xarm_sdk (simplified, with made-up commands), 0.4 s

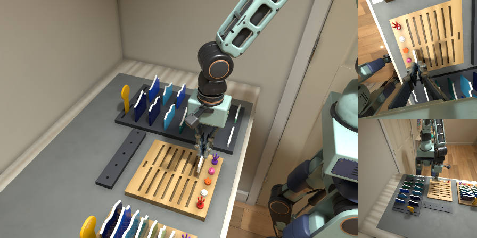R 406 166 108, 0 -1 -100, 100 1 0, 5. Base. Camera 308 710 688, 23 -72 -65, -94 -34 4
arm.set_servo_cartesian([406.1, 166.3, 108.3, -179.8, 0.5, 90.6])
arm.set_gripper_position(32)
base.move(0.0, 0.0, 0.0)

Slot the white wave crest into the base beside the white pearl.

arm.set_servo_cartesian([405.4, 250.6, 96.6, -179.9, 0.1, 90.6])
arm.set_gripper_position(1)
